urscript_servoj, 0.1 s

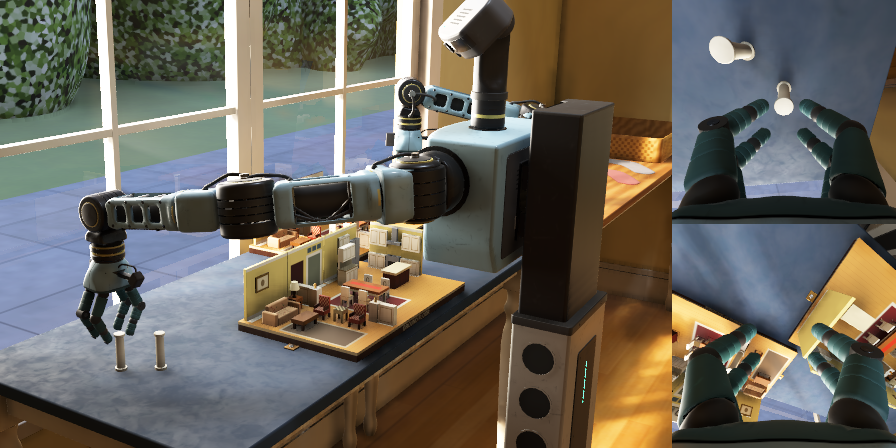R joints 84 81 -69 115 -85 103 94, 401 -360 200, 0 0 -100, -50 86 0, 57, tips 19 -36 131, 19 37 131, -19 36 131, -19 -36 131. L joints 85 51 -95 54 -87 81 84, 566 445 59, 0 0 -100, 14 99 0, 31, tips 19 23 132, 19 -23 131, -19 -23 131, -19 24 131. Torso joints 650. Base. Camera -562 1486 671, 51 -82 -27, -84 -54 1
servoj([1.4632, 1.4210, -1.2073, 2.0093, -1.4755, 1.8030, 1.6405]) # right
rq_move(126) # right
set_thumb([0.019, -0.036, 0.131]) # right
set_index([0.019, 0.037, 0.131]) # right
set_middle([-0.019, 0.036, 0.131]) # right
set_ring([-0.019, -0.036, 0.131]) # right
servoj([1.4922, 0.8906, -1.6667, 0.9380, -1.5165, 1.4164, 1.4716]) # left
rq_move(185) # left
set_thumb([0.019, 0.023, 0.132]) # left
set_index([0.019, -0.023, 0.131]) # left
set_middle([-0.019, -0.023, 0.131]) # left
set_ring([-0.019, 0.024, 0.131]) # left
set_torso([0.650])
set_base([0.000, 0.000, 0.0000])

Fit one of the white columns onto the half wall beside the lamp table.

servoj([1.4632, 1.4218, -1.2072, 2.0100, -1.4752, 1.8029, 1.6405]) # right
rq_move(125) # right
set_index([0.019, 0.036, 0.131]) # right
set_middle([-0.019, 0.037, 0.131]) # right
servoj([1.4652, 0.8820, -1.6681, 0.9251, -1.5164, 1.3873, 1.4681]) # left
set_thumb([0.019, 0.024, 0.131]) # left
set_index([0.019, -0.024, 0.131]) # left
